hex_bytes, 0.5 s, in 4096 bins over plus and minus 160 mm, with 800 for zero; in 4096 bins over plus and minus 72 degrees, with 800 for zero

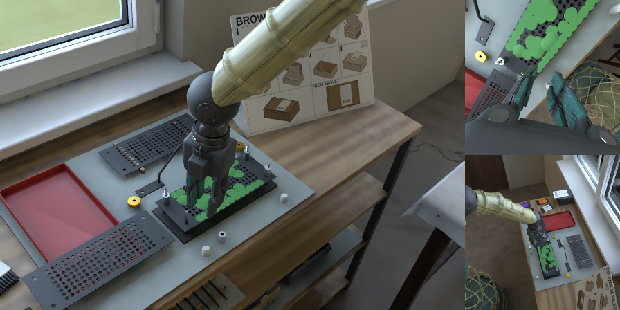R 13 688 647, 0 100 0, 90 0 -44, 30. Base. Camera 798, 6 66 75, 100 -9 0

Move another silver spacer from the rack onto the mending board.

8333E1816800800800BAA800800800
